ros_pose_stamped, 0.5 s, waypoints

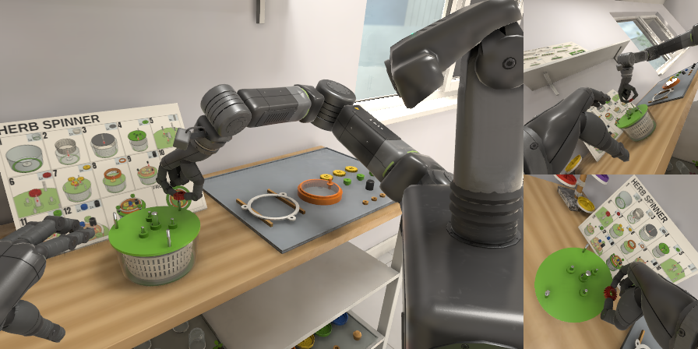R 544 -151 132, 0 0 -100, 99 -12 0, 11, tips 18 29 106, 18 64 108, 7 45 62, -10 43 56, -22 42 51. L 503 158 181, 15 -75 -64, -12 63 -77, 96, tips 15 12 123, 21 -106 124, 4 -106 125, -13 -107 122, -28 -104 102. Base. Camera 182 385 467, 30 -86 -40, -94 -34 2
right_pose: {position: {x: 0.5443, y: -0.1514, z: 0.1321}, orientation: {x: 0.749, y: 0.662, z: -0.002, w: 0.000}}
right_gripper: {position: 0.0108}
right_thumb: {thumb_x: 0.0178, thumb_y: 0.0290, thumb_z: 0.1062}
right_index: {index_x: 0.0183, index_y: 0.0645, index_z: 0.1078}
right_middle: {middle_x: 0.0067, middle_y: 0.0450, middle_z: 0.0624}
right_ring: {ring_x: -0.0100, ring_y: 0.0427, ring_z: 0.0559}
right_little: {little_x: -0.0220, little_y: 0.0421, little_z: 0.0507}
left_pose: {position: {x: 0.5033, y: 0.1579, z: 0.1809}, orientation: {x: -0.085, y: 0.903, z: -0.420, w: 0.041}}
left_gripper: {position: 0.0960}
left_thumb: {thumb_x: 0.0151, thumb_y: 0.0120, thumb_z: 0.1231}
left_index: {index_x: 0.0211, index_y: -0.1057, index_z: 0.1242}
left_middle: {middle_x: 0.0040, middle_y: -0.1062, middle_z: 0.1253}
left_ring: {ring_x: -0.0125, ring_y: -0.1069, ring_z: 0.1215}
left_little: {little_x: -0.0281, little_y: -0.1044, little_z: 0.1022}
base: {forward: 0.0000, left: 0.0000, turn_left: 0.000}

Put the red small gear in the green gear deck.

right_pose: {position: {x: 0.5727, y: -0.0961, z: 0.1294}, orientation: {x: 0.739, y: 0.674, z: 0.002, w: -0.001}}
right_gripper: {position: 0.0000}
right_thumb: {thumb_x: 0.0178, thumb_y: 0.0353, thumb_z: 0.1035}
right_index: {index_x: 0.0188, index_y: 0.0567, index_z: 0.1048}
right_middle: {middle_x: 0.0067, middle_y: 0.0451, middle_z: 0.0623}
right_ring: {ring_x: -0.0101, ring_y: 0.0430, ring_z: 0.0558}
right_little: {little_x: -0.0216, little_y: 0.0421, little_z: 0.0506}
left_pose: {position: {x: 0.5033, y: 0.1579, z: 0.1808}, orientation: {x: -0.084, y: 0.903, z: -0.419, w: 0.042}}
base: {forward: 0.0002, left: 0.0000, turn_left: 0.001}
